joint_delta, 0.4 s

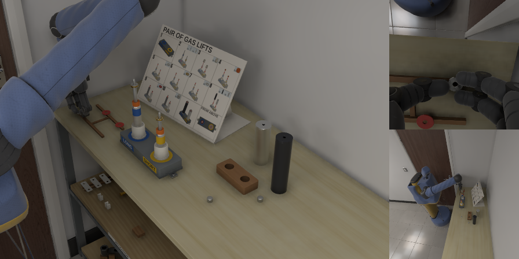R joints 112 -8 -113 105 -59 15 116, 551 266 17, -1 0 -100, 5 100 0, 7, tips 0 -18 158, 15 12 160, -15 11 160. Torso joints 551. Base. Camera -178 -1323 1114, 51 64 -57, 78 -62 0

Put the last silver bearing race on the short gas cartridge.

R537552516559496517507496t500502500i500498500m500498500 B500500500
